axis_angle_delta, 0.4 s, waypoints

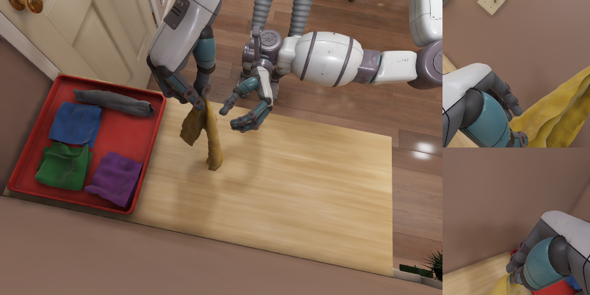R 775 -237 372, 25 22 -94, 66 -75 0, 0, tips 18 52 153, 30 61 154, 4 61 155. L 703 -169 159, 71 -69 -15, -71 -68 -18, 28, tips 21 -33 153, 29 -82 155, 6 -82 154. Base. Camera 980 -177 765, -29 -1 -96, -14 99 3

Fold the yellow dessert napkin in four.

right position: 0.0 0.0 0.0; thumb: 0.8 3.6 -1.7; index: -0.2 -2.4 -1.2; middle: 0.3 -1.2 -0.7
left position: -0.4 -2.3 -0.4; rotation: 0.04 -0.10 0.99 9.4; gripper: 2.8; thumb: 0.0 0.0 0.0
base: 0.0 0.0 0.0
